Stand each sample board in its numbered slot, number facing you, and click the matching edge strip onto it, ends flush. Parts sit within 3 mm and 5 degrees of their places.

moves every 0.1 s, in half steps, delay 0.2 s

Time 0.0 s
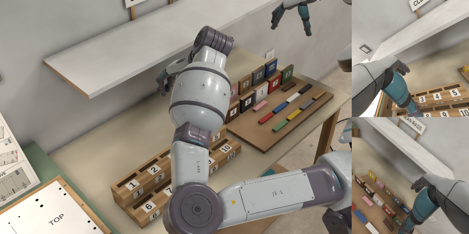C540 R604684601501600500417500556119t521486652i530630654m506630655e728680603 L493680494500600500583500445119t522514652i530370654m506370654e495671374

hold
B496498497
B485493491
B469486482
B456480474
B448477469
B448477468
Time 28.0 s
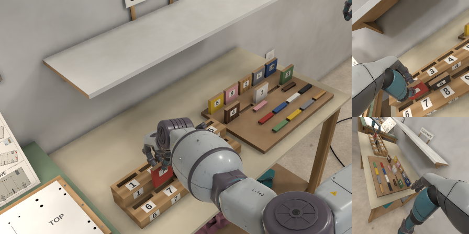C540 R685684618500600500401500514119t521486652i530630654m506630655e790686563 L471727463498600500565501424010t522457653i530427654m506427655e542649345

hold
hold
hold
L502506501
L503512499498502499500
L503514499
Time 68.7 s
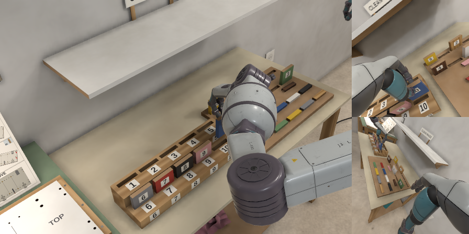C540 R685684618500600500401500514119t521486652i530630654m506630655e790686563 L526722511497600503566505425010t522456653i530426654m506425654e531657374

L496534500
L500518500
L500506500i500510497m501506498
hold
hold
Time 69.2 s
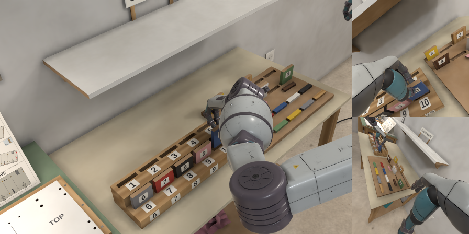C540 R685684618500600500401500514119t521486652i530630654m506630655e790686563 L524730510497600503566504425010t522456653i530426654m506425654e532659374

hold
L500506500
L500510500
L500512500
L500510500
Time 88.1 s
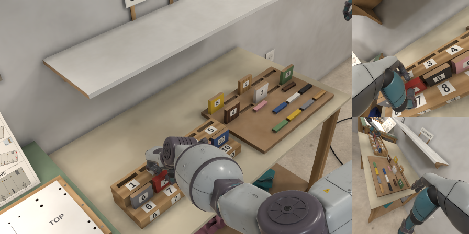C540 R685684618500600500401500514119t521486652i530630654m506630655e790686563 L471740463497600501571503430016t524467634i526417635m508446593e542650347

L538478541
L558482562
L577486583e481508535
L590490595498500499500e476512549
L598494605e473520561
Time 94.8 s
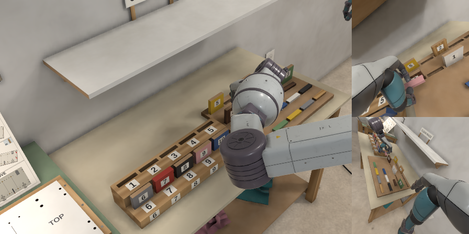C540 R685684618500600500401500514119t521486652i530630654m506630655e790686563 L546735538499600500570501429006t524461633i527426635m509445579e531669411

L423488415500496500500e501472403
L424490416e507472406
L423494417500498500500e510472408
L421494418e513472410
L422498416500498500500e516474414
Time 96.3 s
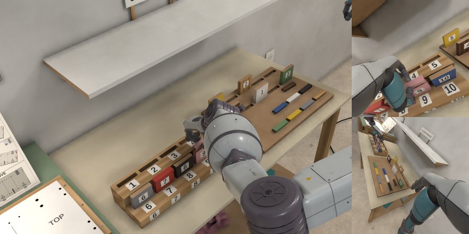C540 R685684618500600500401500514119t521486652i530630654m506630655e790686563 L503738492499600501572501431006t524461633i527426635m509445579e536657361

hold
hold
hold
L499506502501500498500
L499510502503502499500
L499512502
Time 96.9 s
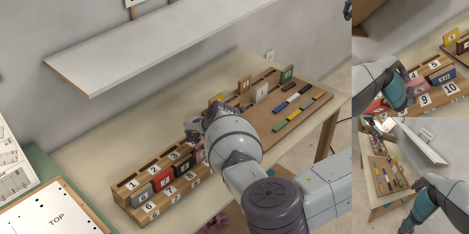C540 R685684618500600500401500514119t521486652i530630654m506630655e790686563 L503738492499600502572502431006t525462633i527426635m509444578e536657361

L500510500
L500510500
L500510500
L500510500
L500510500
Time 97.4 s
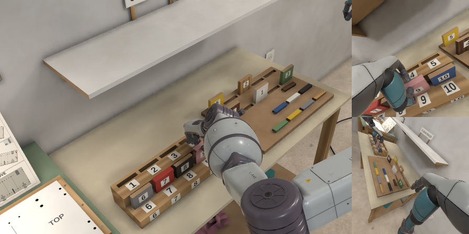C540 R685684618500600500401500514119t521486652i530630654m506630655e790686563 L503740492499600503571503430006t525462633i527426635m509444578e536658361

hold
hold
hold
Lt501489496i502511494m500501502
L500502500t502481491i504518489m500501503
L500506500t503476488i505522486m500500501
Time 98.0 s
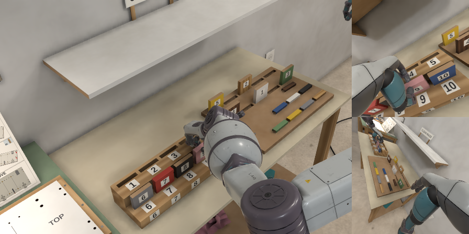C540 R685684618500600500401500514119t521486652i530630654m506630655e790686563 L503742492499600503571503430006t525462633i527426635m509444578e536658361

L500508500
L501516498i505523485
L501524498m500500499
L501530498t503477490i505523486
L503536499
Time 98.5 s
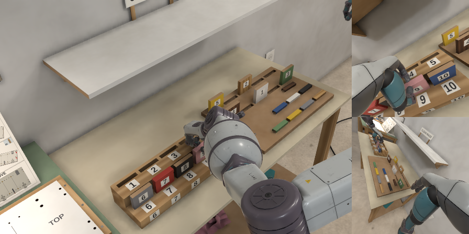C540 R685684618500600500401500514119t521486652i530630654m506630655e790686563 L503742492498600504571504430005t525460632i527427635m508444580e536659361

L503538499498500496500t502476489i504522488
hold
L501522498
L501506498e497494501
L501496498e497490501
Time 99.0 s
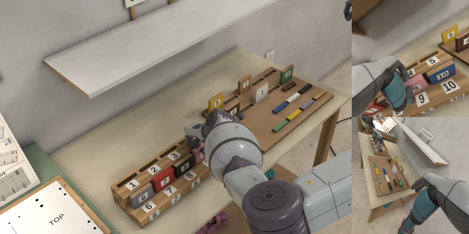C540 R686684618500600500401500514119t521486652i530630654m506630655e791686563 L503744492499600504571503430003t524459630i528427634m508444579e536660361

L500488500498500499500
L500486500
L500486500
Li504523486m500500499
hold
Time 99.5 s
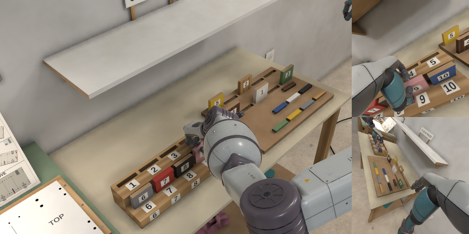C540 R685684618500600500401500514119t521486652i530630654m506630655e790686563 L503742492500600503572502430003t524459632i528426635m508444579e536658361

hold
hold
hold
L501504498t503481491i504520489
L501508498t503485493i503517491
L500510500t503487495i503514493
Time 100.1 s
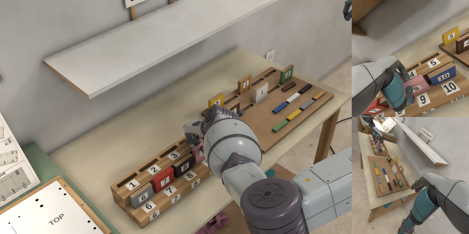C540 R685684618500600500401500514119t521486652i530630654m506630655e790686563 L503741492500600503571502430004t523459632i527426635m509444578e536658361

L500510500t502488495i502513494
Lt502489496i502512495
Lt501492497i502509496
Lt501497499i501503499
Lt500500499i500500499
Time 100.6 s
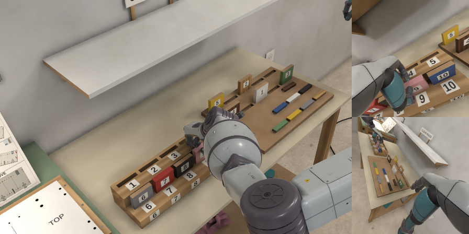C540 R685684618500600500401500514119t521486652i530630654m506630655e790686563 L503743492500600503571502430005t524460633i527426636m509444578e536659361

hold
Lt500500499i500499500
Lt500501500
Lt500503500i500497500
Lt500507501i499492500m500501504
Lt501507501i499491500m500501507
Lt501503501i499495500m500500507
Lt500499500m500500508
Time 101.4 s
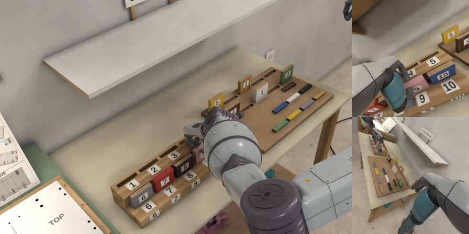C540 R685684618500600500401500514119t521486652i530630654m506630655e790686563 L503743492500600503571502430015t524467633i526419636m509445581e536659361

Lm500500507
Lt500499500m500500506
Lm500500503
hold
L500498500
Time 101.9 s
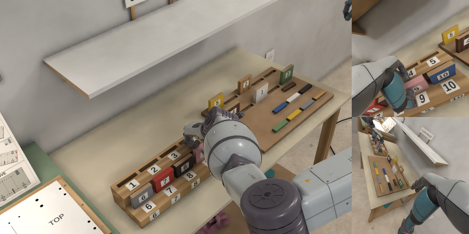C540 R685684618500600500401500514119t521486652i530630654m506630655e790686563 L503743492500600503571502430017t524467633i526416636m509445592e536659361

L502496501
L500496500
L500496500
Lt500499500i500502500
Lt500495500i501505500
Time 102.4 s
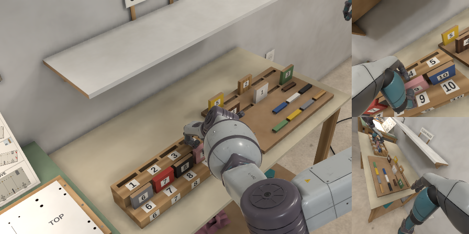C540 R685684618500600500401500514119t521486652i530630654m506630655e790686563 L503742492500600503571502430017t524467633i526416636m509446593e536658361

Li501505500
Li501505500
Li500505500
Lt500499500i500505500
Lt500498500i500505500
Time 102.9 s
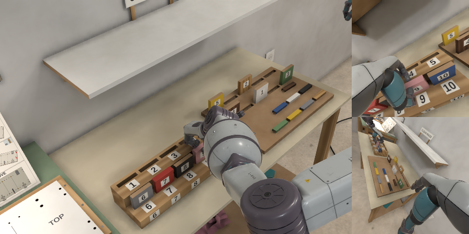C540 R685684618500600500401500514119t521486652i530630654m506630655e790686563 L503742492500600503571502430008t524462634i527423636m509446593e536658361

Lt500501499i500501499
Lt501498498i501503498m500500498
Lt501494496i501506496m500501496
Lt501493497i501507497
Lt500492497i501508497m500500496
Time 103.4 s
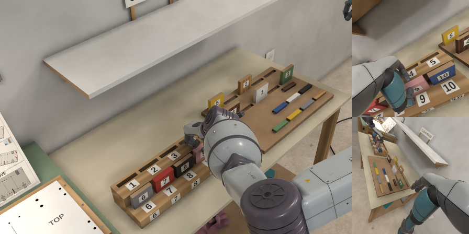C540 R685684618500600500401500514119t521486652i530630654m506630655e790686563 L503742492500600503571502430006t525462632i527426635m509446591e536658361

Lt500492498m500500496
Lm500500496
Lm500500496
Lm500500496
hold
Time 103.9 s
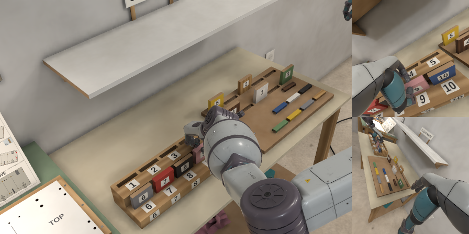C540 R685684618500600500401500514119t521486652i530630654m506630655e790686563 L503742492500600503571502430005t524461633i527426635m509446584e536658361

Lm500499497
hold
L500498500
L500496500m500499498
L500492500
L500492500
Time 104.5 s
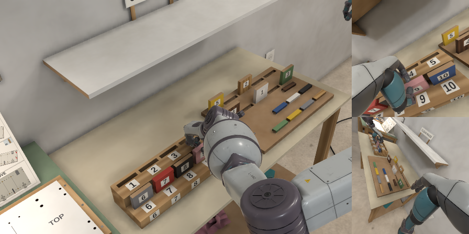C540 R685684618500600500401500514119t521486652i530630654m506630655e790686563 L503742492500600503571502430006t524461633i527426635m509445579e536658361

L500494500
hold
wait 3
L501502498
L500508500
L500510500
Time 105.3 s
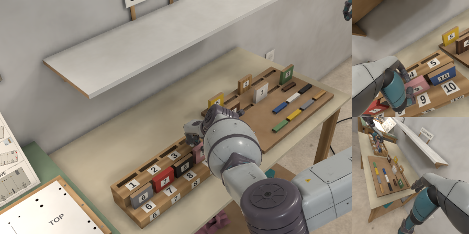C540 R685684618500600500401500514119t521486652i530630654m506630655e790686563 L503741492500600503571502430006t524461633i527426635m509444578e536658361

L500508500t501495498i501506497
Lt500498499i500502499
Lt500501500i500499500
hold
Lt500501500i500499500
Lt500501500i500499500
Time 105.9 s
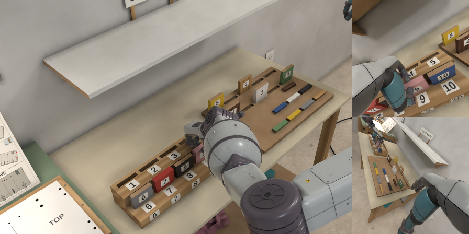C540 R685684618500600500401500514119t521486652i530630654m506630655e790686563 L503742492500600503571502430008t524463633i527424635m509444578e536659361

Lt500503500i499497500
Lt500508502i499491500m500501504
Lt500506500m500502508
Lt500502500i499496500m500502509
Lt500498500m500500509
Lt500498500m500499506
Lm500499504
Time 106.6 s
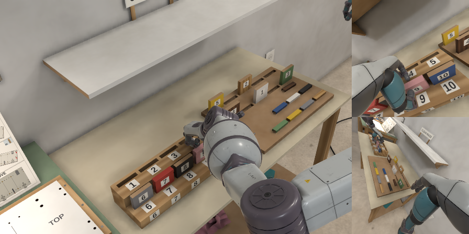C540 R685684618500600500401500514119t521486652i530630654m506630655e790686563 L503742492500600503571502430018t524469633i525416636m509446587e536659361

L500498500m500500502
L500494500
L500480500
L502470501
L509468508
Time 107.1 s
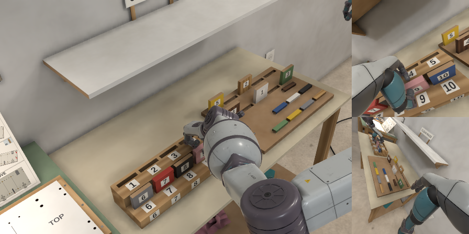C540 R685684618500600500401500514119t521486652i530630654m506630655e790686563 L503742492500600503571502430016t524467633i525416636m509446592e536658361

L519478516
L537486531e490500524
L555494549e487506539
L573500564e485518554
L583504572e485526565
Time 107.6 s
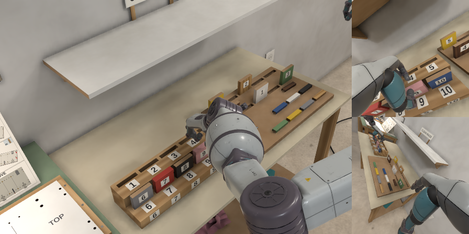C540 R685684618500600500401500514119t521486652i530630654m506630655e790686563 L508736497500600503571502430016t524467633i525416636m509446593e534657365

L587508572498502499500e485530572
L586508574e486530578
L587510572497504501500e489530582
L587510572e493530586
L587510572499504502500e496530589
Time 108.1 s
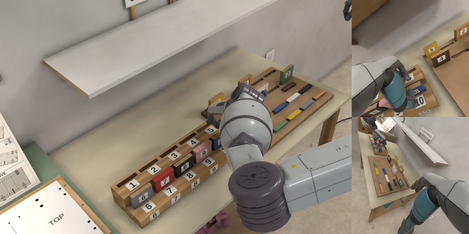C540 R685684618500600500401500514119t521486652i530630654m506630655e790686563 L529737515500600502571501429016t524467633i525416636m509446593e531665383

L587512572e499532592
L587512572498504499500e502532594
L587510572e507530597
L587508572498504499500e512526598
L588510571e517528601
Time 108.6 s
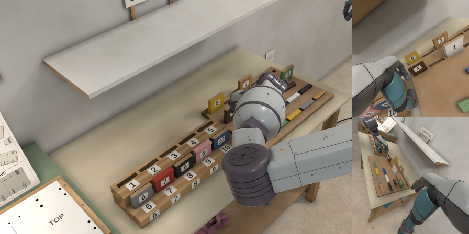C540 R685684618500600500401500514119t521486652i530630654m506630655e791686563 L551740533500600501569501427016t524467633i525416636m509446593e531672407

L587510572499502502500e522528601
L587510572499502502500e526528601
L588510571e532526600
L585514569e536526596
L579518563e538526585
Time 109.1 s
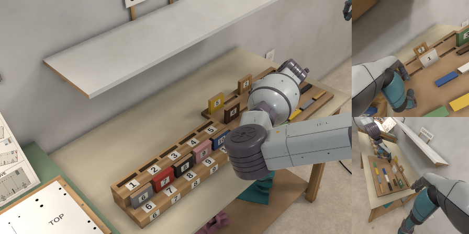C540 R685684618500600500401500514119t521486652i530630654m506630655e790686563 L574742551500600500567500426016t524467633i525416636m509446593e537679432

L567522556e536524572
L549528538
L530528525
L511532509
L503528502
